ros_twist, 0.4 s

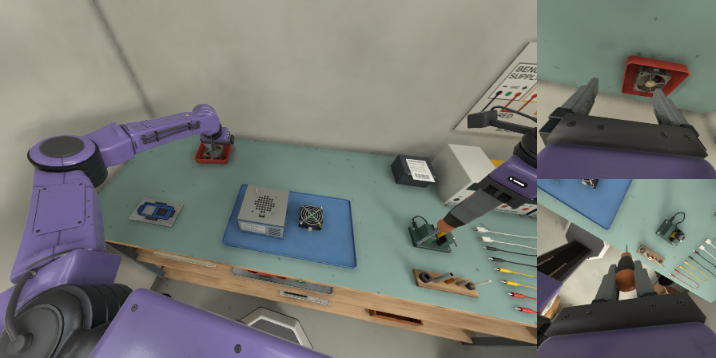R 399 -275 341, -1 0 -100, 74 -67 0, 29. L 671 381 111, 42 10 -90, -21 98 1, 94. Base. Head 16 50. Camera 124 21 642, 62 18 -77, 28 -96 0

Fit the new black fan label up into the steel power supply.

right_twist: {linear: {x: 0.000, y: 0.000, z: 0.000}, angular: {x: 0.00, y: 0.00, z: 0.00}}
right_gripper: {position: 0.019}
left_twist: {linear: {x: -0.081, y: -0.213, z: 0.062}, angular: {x: -0.04, y: 0.23, z: -0.05}}
left_gripper: {position: 0.094}
cmd_vel: {linear: {x: 0.000, y: 0.000}, angular: {z: 0.000}}
head: {pan: 0.00, tilt: 0.00}
